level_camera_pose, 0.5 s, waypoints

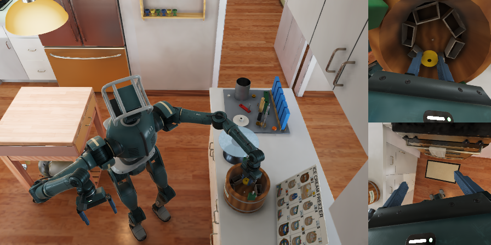R -351 1135 526, 27 91 -32, -92 15 -36, 110. L 341 1362 834, -9 99 -5, 54 1 -84, 36. Base. Camera 1507, 0 73 68, 100 0 0
R412784381527591468408515464110 L585841459491599495554501416036 B500500500

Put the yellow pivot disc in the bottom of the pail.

R412784382 L587856458491599495551500414033
